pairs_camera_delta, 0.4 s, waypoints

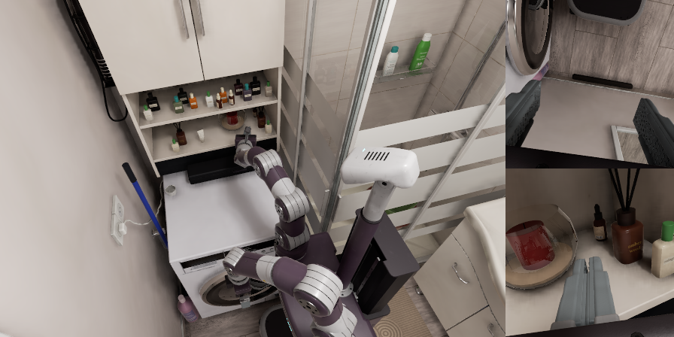R -23 -185 1499, 8 -64 77, 100 3 -9, 3. L -36 411 1052, 4 66 75, 24 73 -64, 94. Camera 2062, -4 -65 -76

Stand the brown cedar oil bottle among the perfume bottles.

R: position x=+5 y=-25 z=+31 rotation rx=-0.4 ry=+0.3 rz=-0.2 grip=+4 | L: position x=+0 y=+0 z=+0 rotation rx=+0.0 ry=+0.0 rz=+0.0
